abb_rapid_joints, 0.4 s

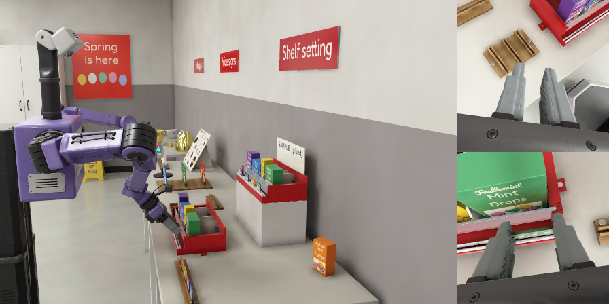R joints 104 30 46 129 8 82 97, 454 -107 88, 66 -1 -75, -1 -100 1, 43. L joints 61 119 108 119 123 58 -79, 402 432 249, 49 -50 -71, -71 -70 0, 20. Torso joints 787. Base. Camera 293 -1560 628, 23 96 -18, 97 -24 0
T_ROB_R: MoveAbsJ [104.0,30.3,46.3,129.0,7.9,82.3,97.0], vmax, fine, tool0;
T_ROB_R: g_MoveTo 43.5;
T_ROB_L: MoveAbsJ [61.3,119.4,108.3,119.3,123.0,58.1,-78.7], vmax, fine, tool0;
T_ROB_L: g_MoveTo 20.4;
Set_torso [787.1];
Set_base [0.0,0.0,0.0];

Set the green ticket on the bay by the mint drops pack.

T_ROB_R: MoveAbsJ [101.1,25.1,48.4,125.5,8.3,83.9,98.0], vmax, fine, tool0;
T_ROB_R: g_MoveTo 39.6;
T_ROB_L: MoveAbsJ [61.4,119.4,108.3,119.3,123.1,58.1,-78.8], vmax, fine, tool0;
Set_base [0.1,0.0,0.0];
